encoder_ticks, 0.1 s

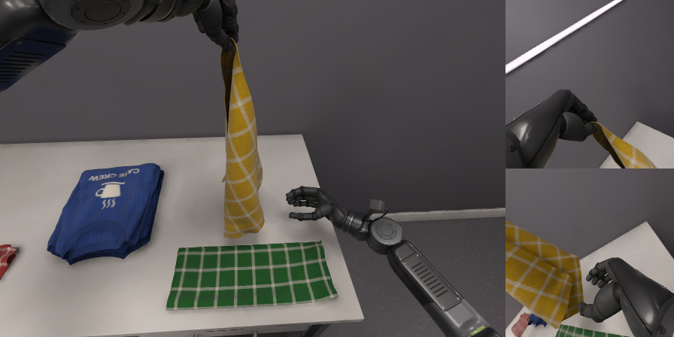R joints 2 37 -17 101 108 -32 9, 439 -131 975, 3 98 -17, 100 -3 0, 44, tips 15 17 124, 21 76 125, 4 76 125, -13 77 122, -28 79 109. L joints 101 31 -61 116 52 -79 58, 470 10 1376, 52 -24 -82, -74 34 -57, 0, tips 14 -37 125, 20 -51 126, 4 -48 126, -12 -47 122, -27 -49 109. Torso joints 390. Base. Head -3 45. Camera 73 -6 1485, 71 -4 -70, -5 -100 0
2073,2464,1857,3199,3280,1686,2153,44,15,17,124,21,76,125,4,76,125,-13,77,122,-28,79,109,3203,2404,1349,3362,2640,1149,2712,0,14,-37,125,20,-51,126,4,-48,126,-12,-47,122,-27,-49,109,390,0,0,2048,2015,2557

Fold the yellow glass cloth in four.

2072,2463,1857,3198,3280,1685,2152,44,15,17,124,21,76,125,4,76,125,-13,77,122,-28,79,109,3192,2438,1361,3348,2712,1233,2632,0,17,-60,117,20,-40,122,5,-42,123,-12,-48,122,-27,-49,109,390,0,0,2048,2015,2557
